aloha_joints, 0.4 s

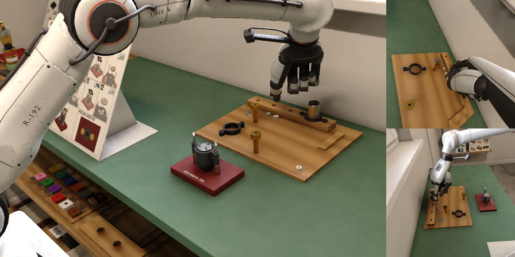R joints 16 41 62 8 72 -86, 771 -100 83, -10 -8 -99, 76 64 -12, 0, tips 47 113 134, 41 157 172, 8 55 96, -14 51 89, -32 53 81. Torso joints 391. Base. Camera -20 -633 566, 58 65 -49, 71 -70 -8
[0.275, 0.723, 1.090, 0.142, 1.259, -1.502, 0.00, 0.047, 0.113, 0.134, 0.041, 0.157, 0.172, 0.008, 0.055, 0.096, -0.014, 0.051, 0.089, -0.032, 0.053, 0.081, 0.391, 0.000, 0.000, 0.000]

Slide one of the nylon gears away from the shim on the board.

[0.272, 0.733, 1.133, 0.176, 1.203, -1.510, 0.00, 0.047, 0.111, 0.134, 0.040, 0.156, 0.173, 0.008, 0.057, 0.091, -0.014, 0.053, 0.084, -0.031, 0.053, 0.077, 0.391, 0.000, 0.000, 0.000]
